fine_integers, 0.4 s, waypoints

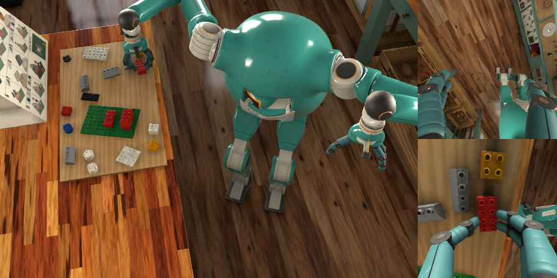R 48 -516 835, -2 3 -100, -55 83 4, 26, tips 0 -21 145, 12 22 146, -12 22 146. L 371 296 1032, 1 0 -100, 0 -100 0, 126, tips 0 75 145, 12 -74 147, -12 -74 147. Base. Camera 1152 112 2158, -53 -17 -83, -29 96 -1
4830,-51640,83454,9039,-30018,-586,2601,0,-2101,14467,1152,2203,14607,-1152,2217,14608,37065,29638,103243,31412,-14,99,12610,0,7514,14545,1151,-7403,14656,-1152,-7403,14656,0,0,0

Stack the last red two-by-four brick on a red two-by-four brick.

4829,-51641,83804,8822,-30070,-581,1101,0,528,13220,1151,31,13812,-1152,45,13814,37114,29589,103238,31417,6,-4,12610,0,7514,14545,1151,-7403,14656,-1152,-7403,14656,12,14,-2
